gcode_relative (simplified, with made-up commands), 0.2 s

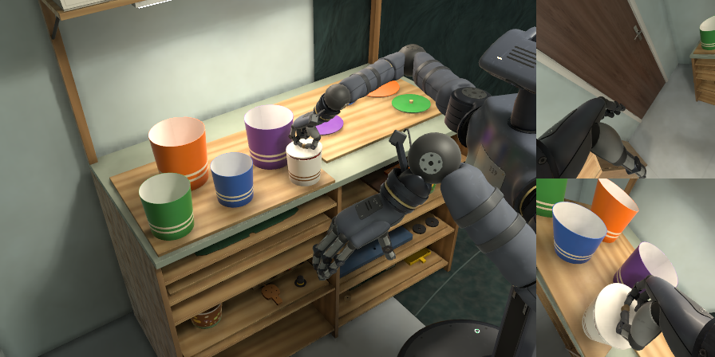R 473 -451 120, -1 0 -100, 75 -66 -1, 2, tips 18 34 105, 18 58 108, 7 45 63, -10 43 56, -22 41 51. L 521 322 406, 0 0 -100, -100 0 0, 96, tips 15 12 123, 21 -106 124, 4 -106 125, -13 -107 122, -28 -104 102. Base. Camera 705 957 1056, -6 -80 -59, -99 12 -6

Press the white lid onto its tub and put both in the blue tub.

T1 G91 G1 X1.5 Y-2.4 Z-2.2 A0.0 B0.0 C0.0 S0.5
